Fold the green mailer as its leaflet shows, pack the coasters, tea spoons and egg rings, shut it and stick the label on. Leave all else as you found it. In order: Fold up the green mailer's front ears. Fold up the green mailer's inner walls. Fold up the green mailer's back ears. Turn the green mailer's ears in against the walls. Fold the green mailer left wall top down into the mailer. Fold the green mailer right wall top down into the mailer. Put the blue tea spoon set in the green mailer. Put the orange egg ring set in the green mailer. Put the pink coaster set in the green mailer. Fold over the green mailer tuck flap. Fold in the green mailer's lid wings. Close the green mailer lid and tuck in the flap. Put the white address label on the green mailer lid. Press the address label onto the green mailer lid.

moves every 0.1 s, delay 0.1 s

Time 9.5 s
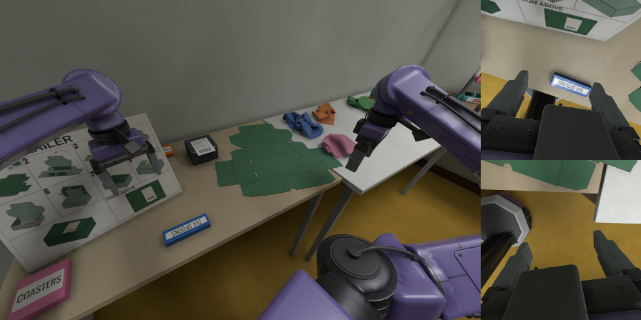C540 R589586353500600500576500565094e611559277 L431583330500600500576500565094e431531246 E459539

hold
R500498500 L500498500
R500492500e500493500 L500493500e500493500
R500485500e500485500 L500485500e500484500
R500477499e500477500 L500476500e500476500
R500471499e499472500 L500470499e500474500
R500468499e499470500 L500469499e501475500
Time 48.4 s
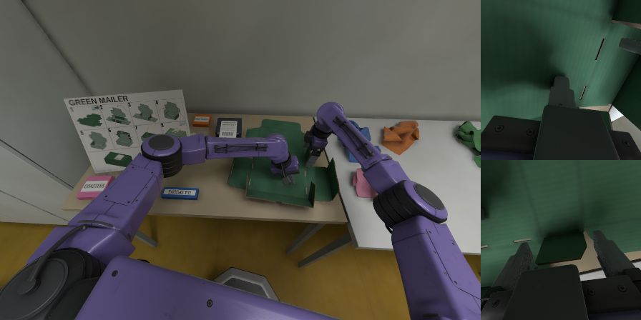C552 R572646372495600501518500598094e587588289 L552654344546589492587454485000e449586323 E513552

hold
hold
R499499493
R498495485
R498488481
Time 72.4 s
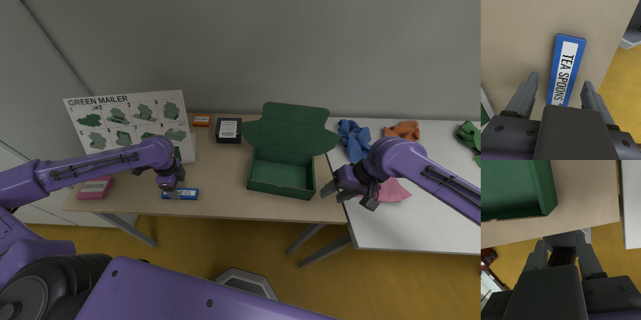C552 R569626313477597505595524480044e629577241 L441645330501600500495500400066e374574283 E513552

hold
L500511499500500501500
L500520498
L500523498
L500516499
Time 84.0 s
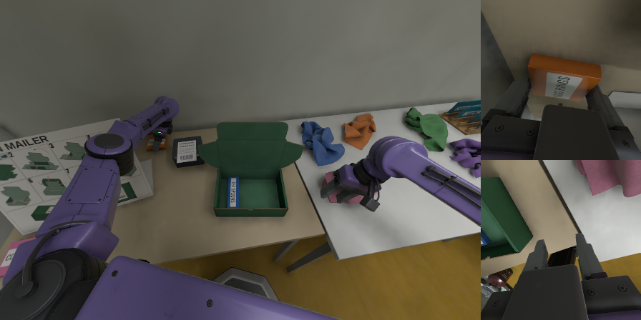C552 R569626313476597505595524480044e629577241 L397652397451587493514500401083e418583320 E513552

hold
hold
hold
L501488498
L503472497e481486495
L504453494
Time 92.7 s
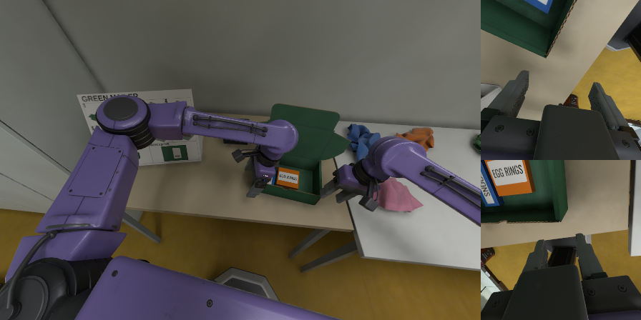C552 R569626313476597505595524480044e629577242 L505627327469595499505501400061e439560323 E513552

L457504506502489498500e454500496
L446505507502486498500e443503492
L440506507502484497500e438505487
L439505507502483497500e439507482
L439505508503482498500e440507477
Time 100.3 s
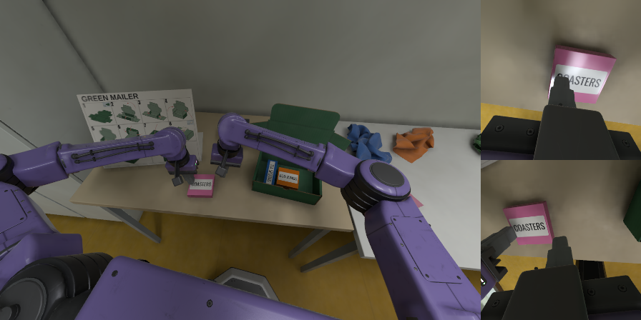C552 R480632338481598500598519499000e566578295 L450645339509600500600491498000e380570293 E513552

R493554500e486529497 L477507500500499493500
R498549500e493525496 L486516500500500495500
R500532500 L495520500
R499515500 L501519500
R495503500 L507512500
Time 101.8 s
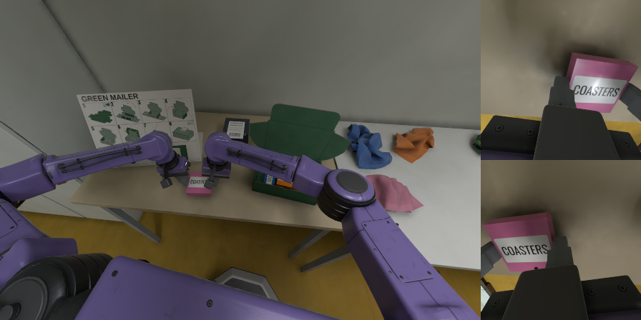C552 R474644338483599501599517497000e555584294 L446644339517599500599483497000e375573285 E513552

R516451499500504501500e520477503 L521450503500504499500
R529458501500504501500e532479501 L534458506500504499500
R543471503499504501500e541485499 L547471507499505499500
R550481503499504501500e545490496 L555481508499505499500
R554490503499504501500e548497492 L559489507500504499500e536486541
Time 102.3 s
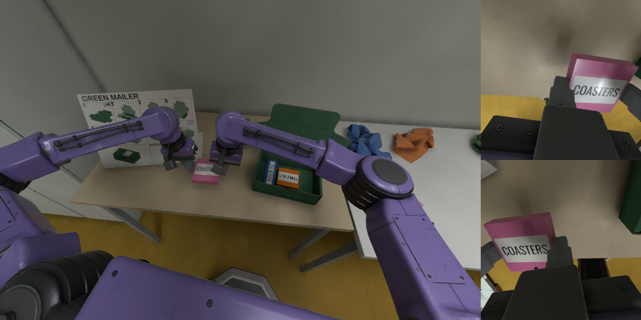C552 R486628339484599502598517491000e565576295 L458628341517599498598483491000e380567292 E513552

R555495503499504501500e547500489 L560494507500504499500e538489539
R555498503499504501500e545503487 L560497506500504499500
R555498504499504501500e543501485 L560498507500504499500
R555499504500504500500e540501483 L560498507501504498500
R556499504500503500500e539501481 L560498507501504498500
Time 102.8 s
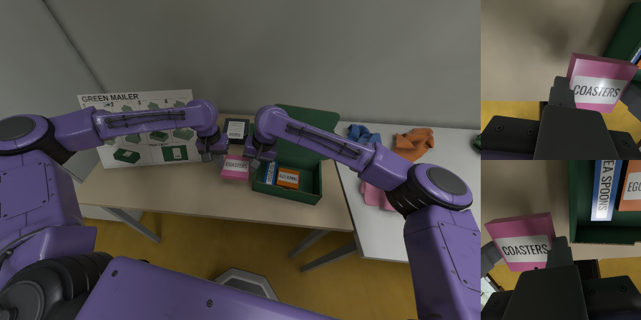C552 R511626341483599503597517485000e586575290 L484626345516599497598484485000e398561310 E513552

R555498504500503500500e537502479 L560497507501503498500
R555499504499503501500e534501479 L560498506500503499500
R555499504499504501500e531502478 L560498507500504499500e534500511
R555499504499504501500e529503478 L560498507500504498500e556501514
R555499504500504500500e526502478 L560498507500504499500e558501510
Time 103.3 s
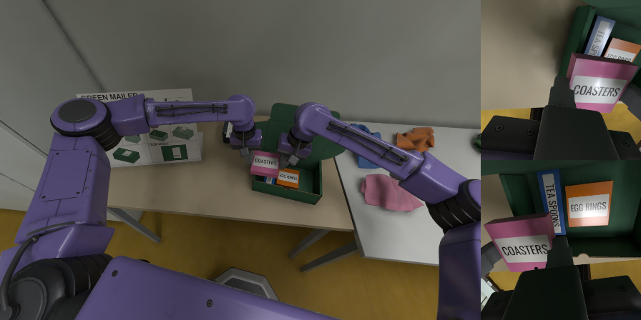C552 R537625343483598504596517479000e603576281 L510626348516599496596483479000e421560320 E513552

R553502503500503500500e523503478 L559501506500504499500e558505506
R545514503500503500500e518507482 L550513504
R534528502e513516485 L539528503501502498500
R518540501 L523540502
R506544501 L510543501
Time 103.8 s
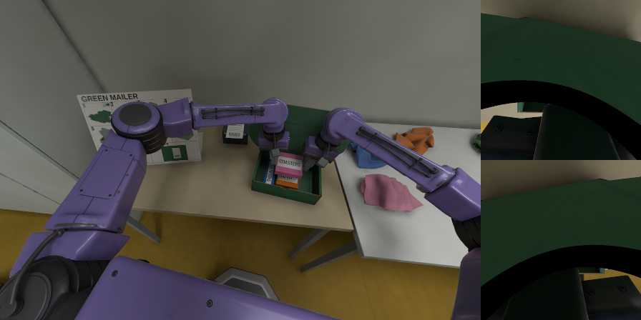C552 R558632345484599505595517475000e612579272 L531632352516599495595484475000e444564323 E513552

R499539500 L503538499
R497531500 L502530498e503517501
R498517499 L502518498
hold
hold
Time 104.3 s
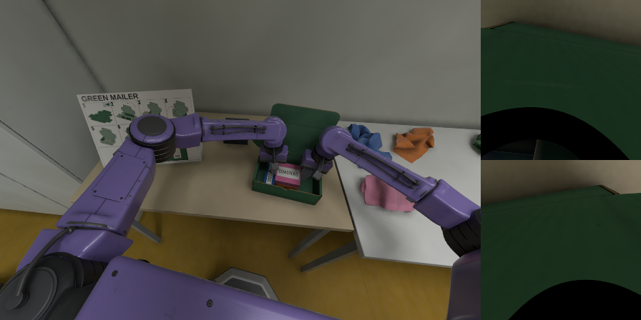C552 R560647345484599504595516475000e612585271 L533647352516599496595483475000e448572323 E513552

L502500499
R497500500
R498500500 L501500500
R502500499 L497500501
R507498497e504503495 L493498502
R508489496 L491488501
R506477495 L493475498
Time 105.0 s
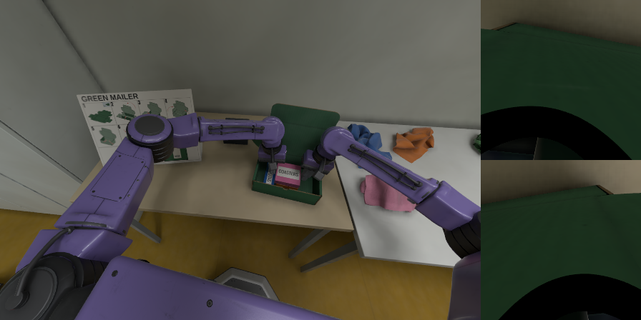C552 R562646344484599504595517475000e614586269 L531646352517598496595482475000e446571323 E513552

R504461494 L494461496e490481500
R504452492499502502540 L491453496500501500524e486480499
R506452492494507509540 L477458502500505497500
R508458492488513517532e507487493 L463468507501509494500
R510462493484518522500e507494491 L453476512502512492500
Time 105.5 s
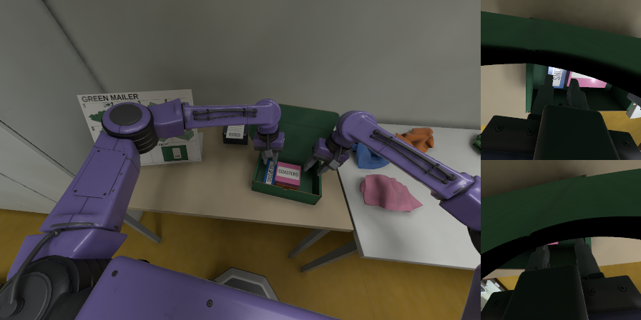C552 R564628341477597502593522469044e616579267 L525629352519598496594481471024e439564324 E513552

R510464494482519524500 L450477513502513491500
R511465493482519525500 L450477514502514491500
R511465493483519525500 L451478516502514491500e454508487
R511465494483519525500 L458478525502515491500
R510466496483519525500 L467481535502516490500
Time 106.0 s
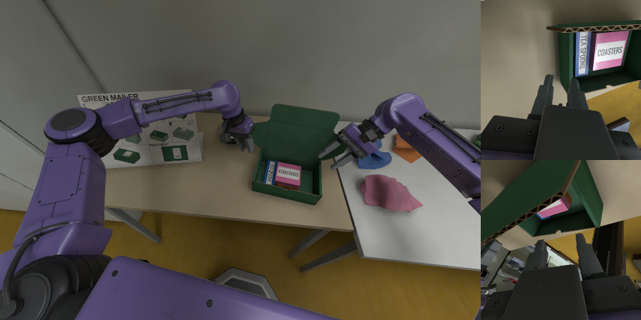C552 R569610338437577490562541433044e621576262 L501617360534594494580468450024e412566318 E513552

R511468500482519525500 L483485546502516490500
R512470504482519525500 L496490550502514491500
R513471509483519525500 L505494546502511492500e532510512
R514474513483519524500e502508495 L506496537502508494500
R513476518483519524500e500510500 L504499522502505497500
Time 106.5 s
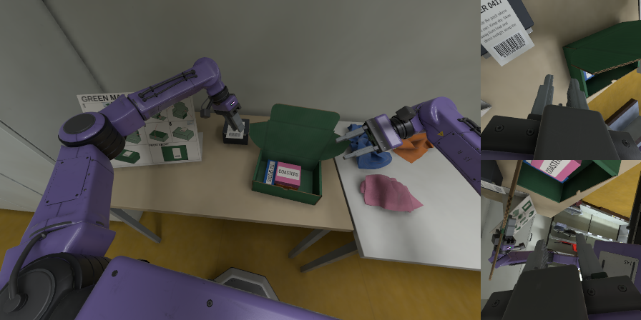C552 R575596340410544497521536409044e623577257 L498612380545589488562459433024e420570321 E513552

R512479522483518525500e498512502 L501500509501502499500
R512481527483519525500e497512505
R512482530483519524500 L500500500
R502484531485518522500
R489487530487515519500
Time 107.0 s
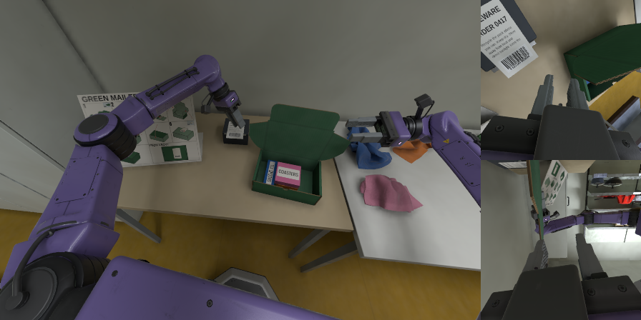C552 R580587352402509518483510402044e621582259 L498612382545588488561459432024e423570322 E513552

R476492523492510512500
R471497515
R477499507
hold
hold
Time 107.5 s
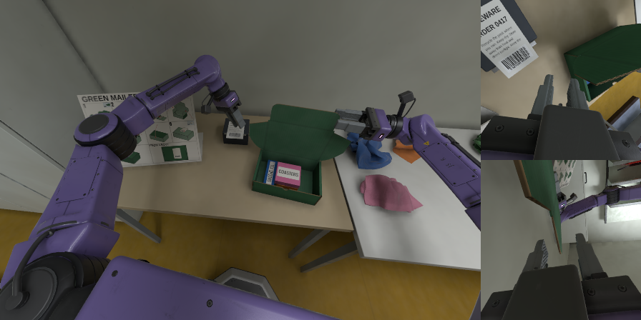C552 R571585359403500526474501403044e621583261 L499612382545588488561459432024e423570322 E513552

hold
hold
R499500501499500500460
R499500502499500501460
R500500502500500500464
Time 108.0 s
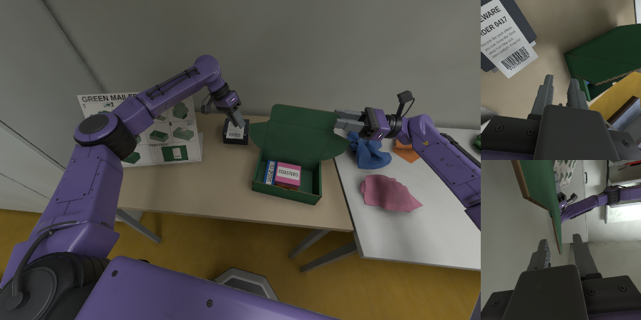C552 R571585359403500526474500403021e621583261 L498612382545588488561459432024e423570322 E513552

R500500500502500500500
R499501497507500498500
R499501494513500497500
R498503491523500494500
R497506488531499492500
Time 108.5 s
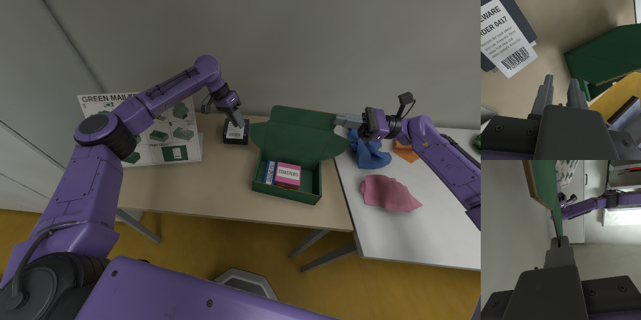C552 R570585358404500527474515405002e621583259 L498612382545588488561459432024e423570322 E513552

R497510486539499490500e505513487
R496513485542499489500
R497516486544500488500
R497518487545499488500
R498520490545499488500
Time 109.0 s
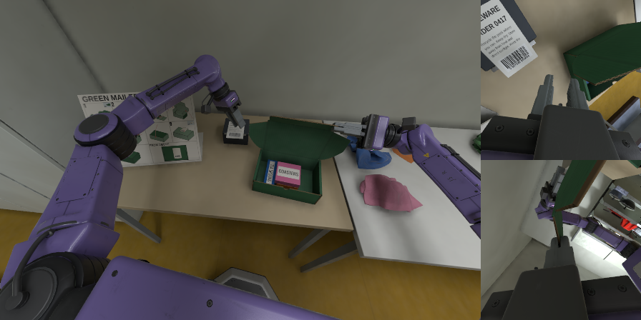C552 R569589351404500527482574436002e624588253 L499612382545588488561459432024e423570323 E513552

R498521491545499488500e500516492
R499522494544499488500e498518494
R499523496544499488500e496519496
R500523499544499488500
R500523501544500488500
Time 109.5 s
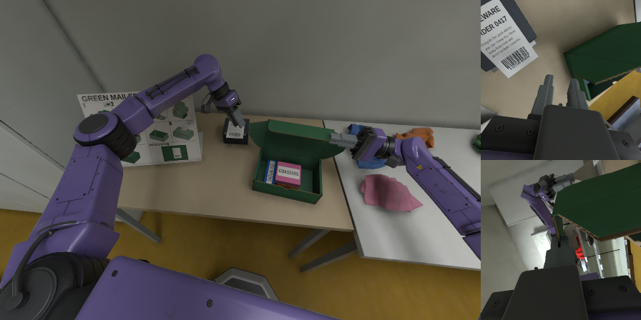C552 R568597348403499526499600502002e623595250 L499612382545588488561459432024e423570322 E513552

R501522505544500487500
R502521507544500487500
R503519510543501488500
R503517512542501489500
R503514512537501490500e493503511
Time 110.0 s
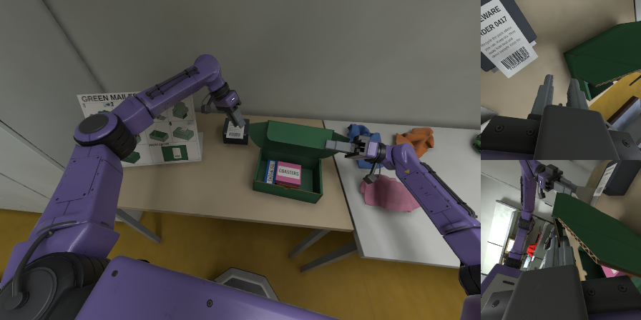C552 R568605351403500525515578560002e620600252 L499612382545588488561459432024e423570322 E513552

R503511511532501491500e495499511
R503508510524501493500e495500508
R502506508518501495500
R502504505510501497500
R501502502502501499500
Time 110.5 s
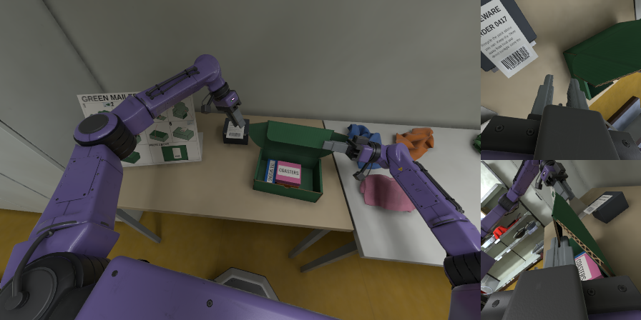C552 R569609355403500526523545587002e617602257 L499612382545588488561459432024e423570322 E513552

R499499497489500503500
R498495492476500506500
R497491488464500509500
R497488486458500511516
R498484486456500512500
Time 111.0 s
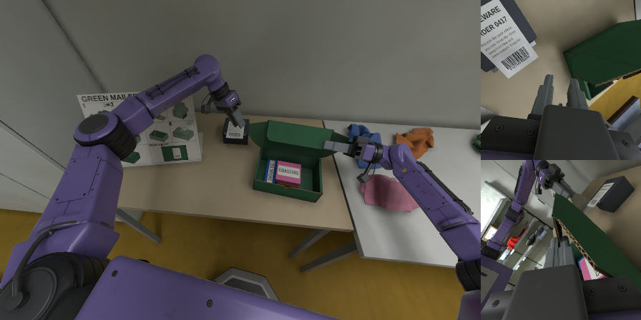C552 R569607352404501527519570569002e620599255 L498612382545588488561459432024e423570322 E513552

R501482487458499512500e510487488
R513485488472499508500
R526494489486499502506
R534501492496499490500
R536506494498498477500
